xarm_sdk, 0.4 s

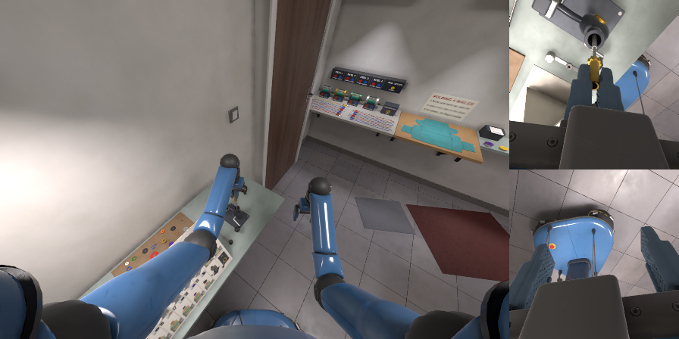R 508 -224 233, 0 0 -100, 0 -100 0, 94. L 613 110 246, 0 -1 -100, -20 -98 1, 10. Base. Camera 111 2 962, 69 2 -72, 2 -100 0
right.set_servo_cartesian([507.6, -224.4, 233.2, -180.0, 0.0, 0.0])
right.set_gripper_position(850)
left.set_servo_cartesian([613.2, 109.9, 245.8, 179.6, -0.1, -11.7])
left.set_gripper_position(93)
base.move(0.0, 0.0, 0.0)

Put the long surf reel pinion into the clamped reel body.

right.set_servo_cartesian([507.6, -224.3, 233.3, -180.0, 0.0, 0.0])
left.set_servo_cartesian([613.1, 109.8, 235.6, 179.6, -0.1, -11.7])
left.set_gripper_position(56)
base.move(-0.1, 0.2, 0.0)
